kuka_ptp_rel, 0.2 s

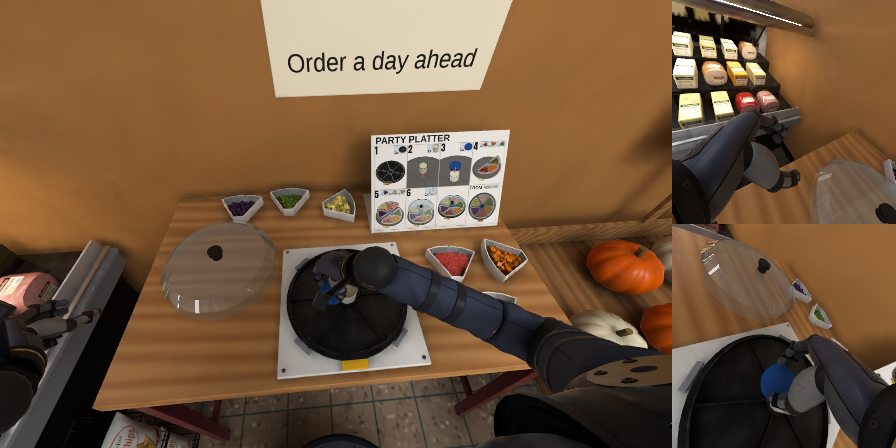R joints 20 35 -44 120 20 -73 33, 456 -113 950, 0 1 -100, 93 36 1, 44, tips 15 16 125, 24 74 125, 6 76 125, -10 42 56, -22 41 51. L joints -14 63 -9 127 0 -60 136, 498 372 1046, 70 -33 -64, -42 -91 0, 52, tips 15 -13 124, 24 -80 125, 6 -80 125, -10 -40 66, -22 -39 60. Torso joints 834. Base. Head -17 47. Camera 126 -24 1545, 65 -20 -73, -29 -96 0

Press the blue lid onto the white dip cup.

R: PTP_REL {A1 -2.63, A2 3.49, A3 3.07, A4 0.26, A5 0.28, A6 1.99, A7 2.05}
R: GRIP(28.6)
L: GRIP(52.1)
